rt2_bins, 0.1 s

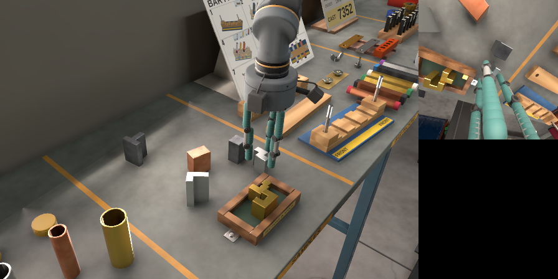R 476 -2 49, 0 0 -100, 85 -53 0, 45. Base. Camera 275 632 567, 38 -71 -59, -88 -47 0

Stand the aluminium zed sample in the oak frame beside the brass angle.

0 128 128 128 128 128 128 239 128 128 128
